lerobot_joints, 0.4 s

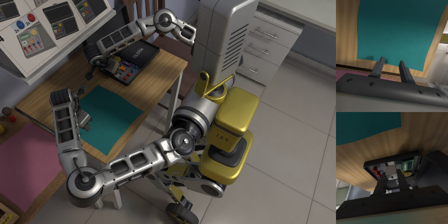R joints 113 -11 -125 60 -65 99 -31, 482 -37 57, -1 -53 -85, 100 -2 0, 27. L joints 115 64 -109 107 -71 84 -51, 413 267 64, -1 -17 -99, -100 5 0, 40. Torso joints 234. Base. Camera -42 586 939, 20 -52 -83, -87 -48 9
{"right_j1.pos": 113.4, "right_j2.pos": -10.6, "right_j3.pos": -124.6, "right_j4.pos": 60.5, "right_j5.pos": -65.2, "right_j6.pos": 99.1, "right_j7.pos": -30.9, "right_grip.pos": 24, "left_j1.pos": 115.2, "left_j2.pos": 63.7, "left_j3.pos": -109.3, "left_j4.pos": 107.5, "left_j5.pos": -70.9, "left_j6.pos": 83.8, "left_j7.pos": -51.5, "left_grip.pos": 37, "t1.pos": 234.2, "forward.pos": 0.0, "left.pos": 0.0, "turn_left.pos": 0.0}

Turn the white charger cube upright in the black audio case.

{"right_j1.pos": 113.3, "right_j2.pos": -10.4, "right_j3.pos": -124.6, "right_j4.pos": 60.6, "right_j5.pos": -65.3, "right_j6.pos": 98.9, "right_j7.pos": -30.9, "right_grip.pos": 15, "left_j1.pos": 115.2, "left_j2.pos": 63.7, "left_j3.pos": -109.3, "left_j4.pos": 107.4, "left_j5.pos": -70.9, "left_j6.pos": 83.8, "left_j7.pos": -51.5, "left_grip.pos": 37, "t1.pos": 234.2, "forward.pos": 0.1, "left.pos": 0.0, "turn_left.pos": 0.0}
